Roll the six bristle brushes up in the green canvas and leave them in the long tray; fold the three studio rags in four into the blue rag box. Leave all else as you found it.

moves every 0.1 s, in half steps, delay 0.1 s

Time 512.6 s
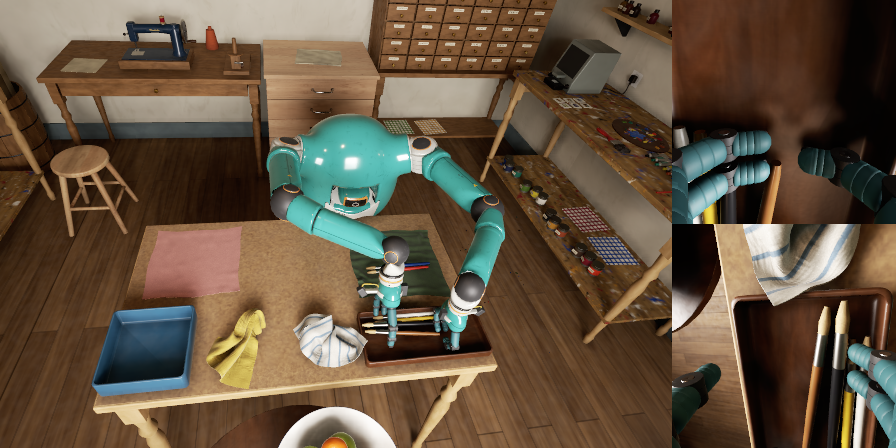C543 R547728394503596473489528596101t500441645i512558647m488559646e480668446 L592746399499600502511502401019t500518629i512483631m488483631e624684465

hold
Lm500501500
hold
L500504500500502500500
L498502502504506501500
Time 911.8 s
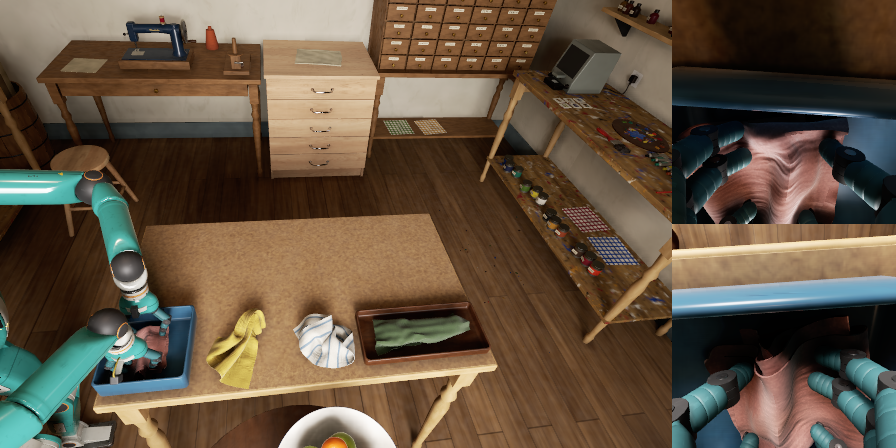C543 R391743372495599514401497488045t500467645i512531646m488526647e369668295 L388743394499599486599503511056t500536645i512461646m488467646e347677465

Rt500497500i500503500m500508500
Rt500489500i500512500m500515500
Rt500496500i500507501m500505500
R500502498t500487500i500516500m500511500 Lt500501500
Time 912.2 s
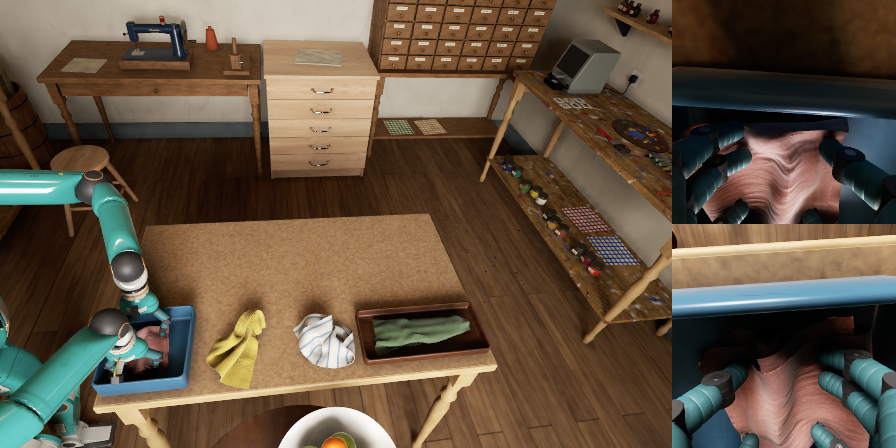C543 R391743372495599514401496488059t500461645i512536646m488537647e369668295 L388743394499599486599503511056t500536645i512461646m488467646e347677465

Rt500493500i500510500m500503500
R502504500t500487500i500515500m500509500
R502504500t500492500m500505500
Rt500491500i500511500m500506500
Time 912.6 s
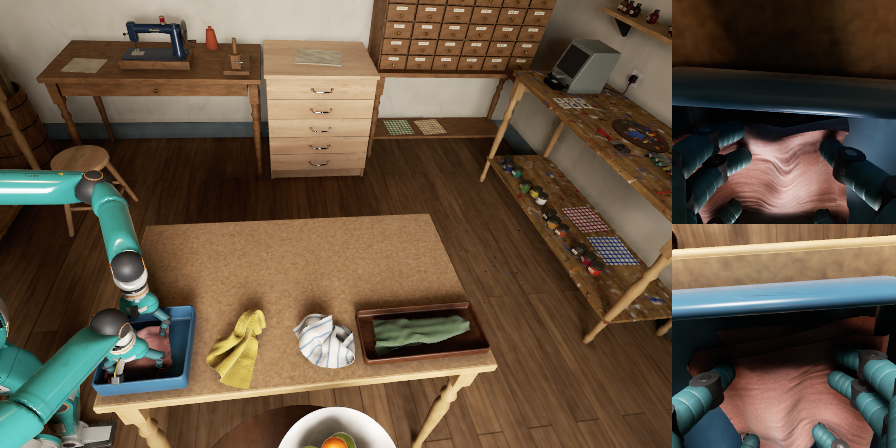C543 R391743372495599514401497488080t500450645i512548646m488546647e369668295 L388743394499599486599503511056t500537645i512461646m488467646e347677465

Rt500491499i500511499m500505500
R500502498
R502502500t500494499i500508499m500504500
R502502500t500497500
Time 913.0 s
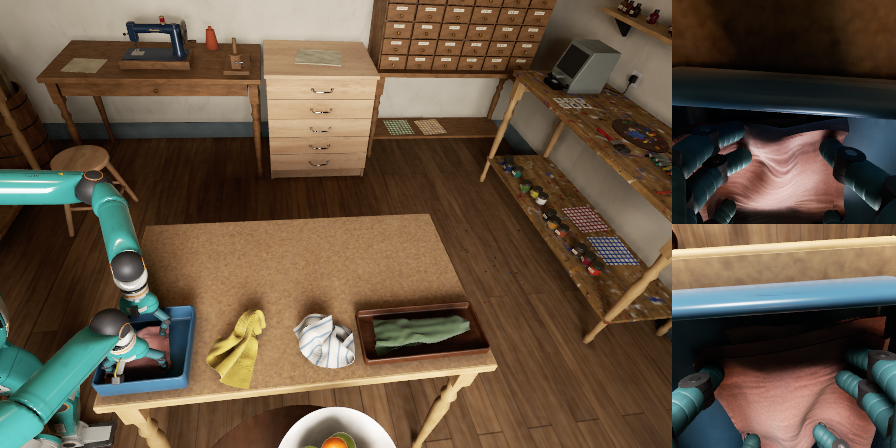C543 R392743371495599514401497488093t500443645i512556646m488550647e369668295 L388743394499599486599503511056t500537645i512461646m488467646e347677465

Ri500504500m500503500
Ri500503500
R502502500t500501500i500501500
Rt500506501i500497501m500498500
Rt500511501i500492501m500494500
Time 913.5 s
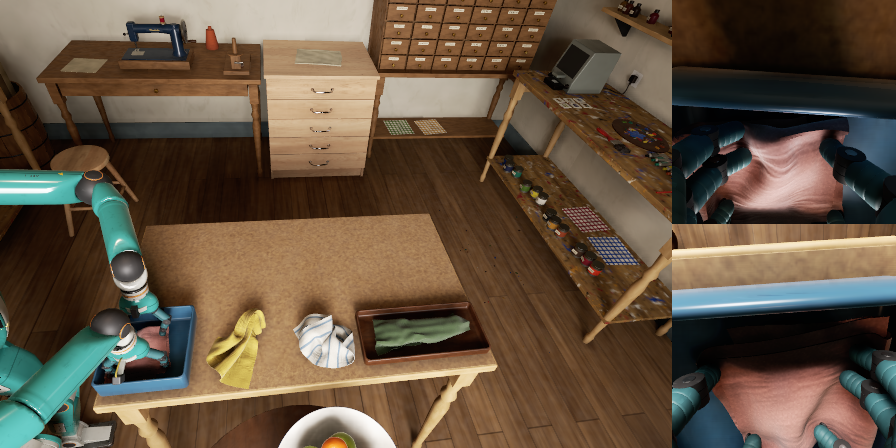C543 R392743372495599514401496488098t500441645i512559646m488553647e369668295 L388743394499599486599503511056t500537645i512461646m488467646e347677465

Rt500516501i500488501m500490500
Rt500516500i500487501m500489500
Rt500511500m500493500
Rt500505500
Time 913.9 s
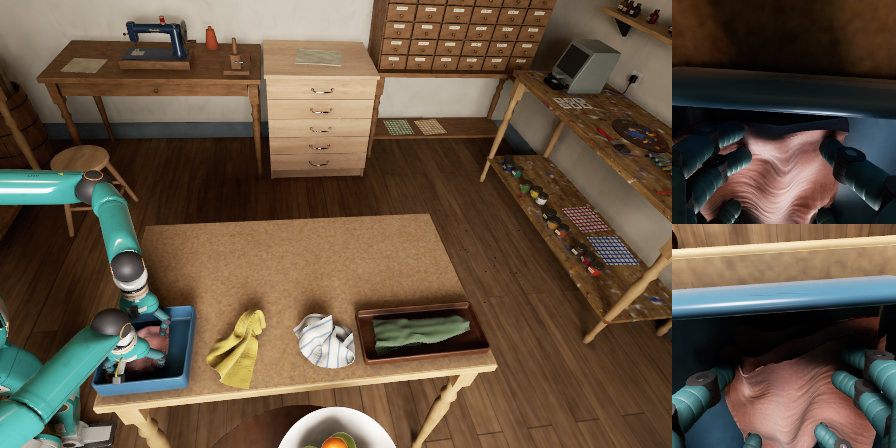C543 R392743372495599514401496488076t500455646i512551647m488544647e369668295 L388743394499599486599503511056t500537645i512461646m488467646e347677465

Rt500500499i500496500
Rt500498500
Rt500502500i500493500m500496500
Rt500502500i500494500m500497500
Rt500501500i500495500
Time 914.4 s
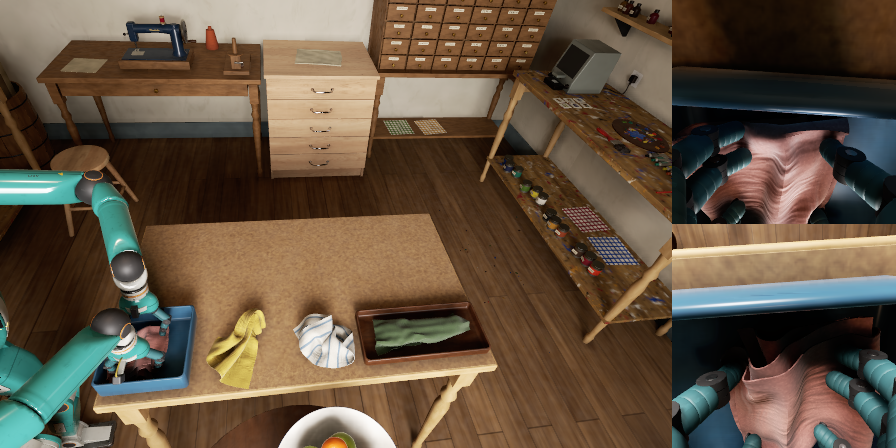C543 R392743372494599514401496488069t500458645i512547647m488541647e369668295 L388743394499599486599503511056t500537645i512461646m488467646e347677465

Rt500501500i500495500m500498500
hold
R502500500t500499500i500497500m500500499 L502500502i500501500m500499500
R502492500t500494500i500502500m500506500 L502494502t500503500i500499500m500496500
R502486500t500488500i500507500m500513500 L502486500t500506500i500496500m500491500
R502480500t500487500i500510500m500515500 L502478500t500508500i500494500m500490500
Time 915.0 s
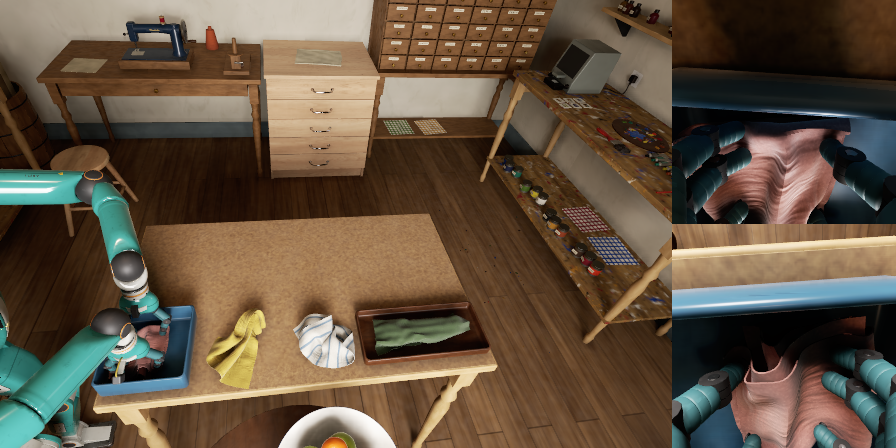C543 R392742372495599514401496488068t500457646i512544647m488540647e369668295 L388742394499599486599503511058t500538645i512461646m488465646e347677465

R500476500500500498500t500495500i500503500m500506500 L500474500
R500474500t500494500i500505500m500506500 L500474500t500504500m500495500
R500472500t500497500m500503500 L500472500i500498500
R500466500i500503500 L500468500
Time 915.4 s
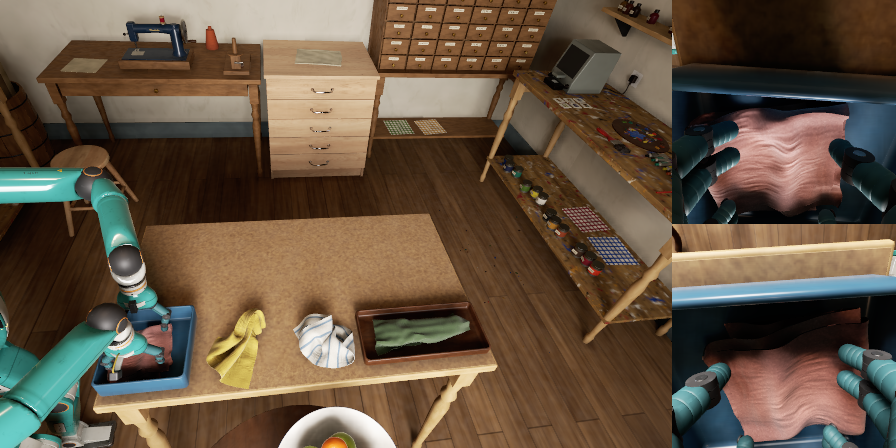C543 R392737372496599514401497488085t500448646i512551647m488551647e369665294 L388737394499599486599502512072t500545645i512456646m488457646e348674465

R498460498500500498500i500501500m500501500 L500460500500500498500
R498454498 L500454500
R499452496500500498500t500501500i500499500m500499500 L498452500500500498500
R498454498 L498452500
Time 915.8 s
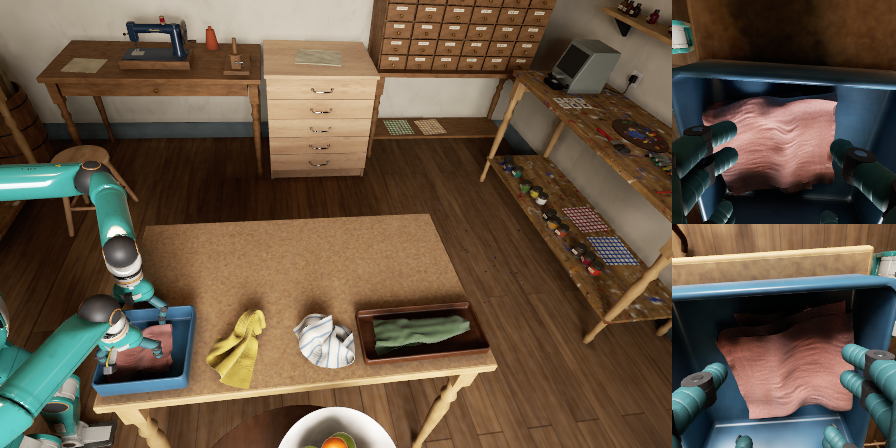C543 R392729371497599514401498489091t500446646i512553647m488553647e369661293 L388729394500599486599501512073t500546645i512455646m488455646e348670466

R499458496500500498500t500503500 L500458500500502498500
R498466498t500506500i500496500m500497500 L500466500
R498476500t500500499i500499500m500499500 L500476500
R500490500t500498500
